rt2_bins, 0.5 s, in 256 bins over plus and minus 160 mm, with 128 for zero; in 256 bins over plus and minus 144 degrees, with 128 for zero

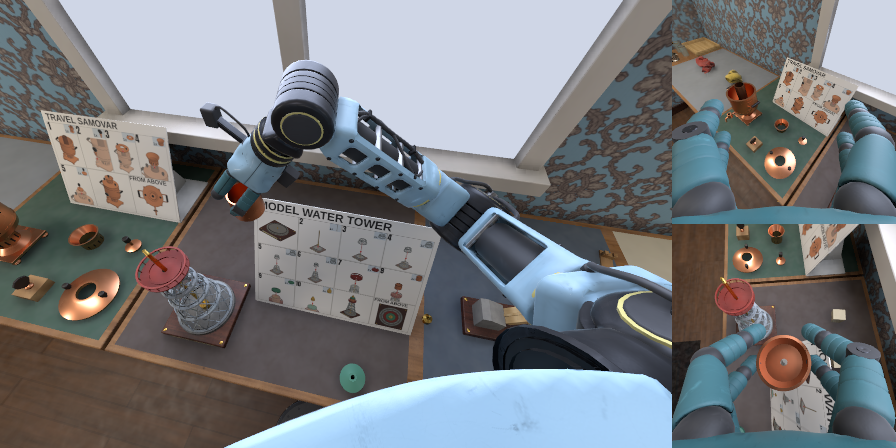R 471 41 394, 36 53 -77, 83 -56 1, 33, tips 19 -25 131, 19 24 131, -19 32 132, -19 -33 132. L 470 501 508, 91 16 -38, 17 -98 0, 112, tips 19 66 131, 19 -66 131, -19 -66 131, -19 66 131. Base. Head -18 54. Camera 123 -21 723, 56 -18 -81, -31 -95 0

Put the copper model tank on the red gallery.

0 104 209 122 128 128 130 179 128 128 128 128 128 128 128 128 128 128 128 128 128 128 128 128 128 128 0 128 128 128 128 128 128 128 128 128 128 128 128 128 128 128 128 128
